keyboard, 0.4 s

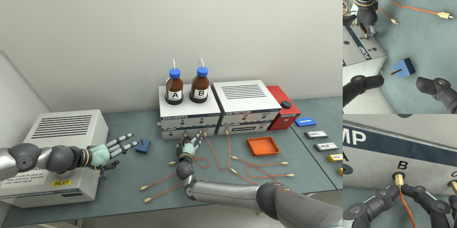R 79 750 490, 9 36 93, 94 -34 4, 0, tips 0 -9 144, 23 87 141, 0 8 146, -23 79 144. L -201 614 310, 56 73 39, -60 68 -42, 40, tips 0 30 129, 23 -102 129, 0 -28 130, -23 -103 129. Base. Camera 798, 0 75 67, 100 0 0

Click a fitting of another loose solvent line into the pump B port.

R> r1 w4 index 0 -3 1 L> s1
